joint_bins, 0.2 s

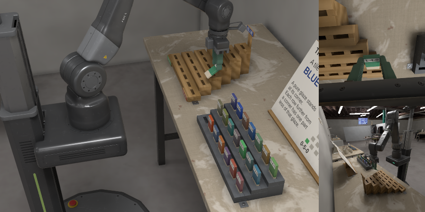R joints -23 42 83 -1 54 23, 563 144 948, 1 -1 -100, 2 -100 1, 35. Torso joints 487. Base. Camera 88 -1206 1802, 14 79 -59, 98 -20 -3

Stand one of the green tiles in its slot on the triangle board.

108 121 149 104 92 165 58 128 128 128 128
